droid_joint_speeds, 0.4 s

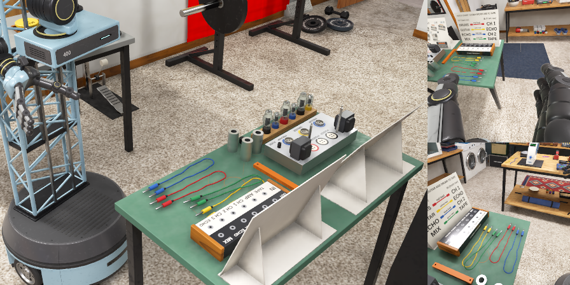R joints 90 29 18 144 -79 -52 106, 413 -355 333, 89 2 -46, -6 -99 -15, 152, tips 0 -92 176, 30 90 178, 0 90 178, -30 90 178. Torso joints 647. Base. Camera 1574 -1294 1184, -43 71 -55, 83 55 5

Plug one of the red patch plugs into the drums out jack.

[0.02, -0.01, -0.01, 0.01, -0.03, -0.02, 0.00, 0.00, 0.000, 0.000, 0.000, 0.000, 0.000, 0.000, 0.000, 0.000, 0.000, 0.000, 0.000, 0.000, 0.000, 0.187, 0.000, 0.000]
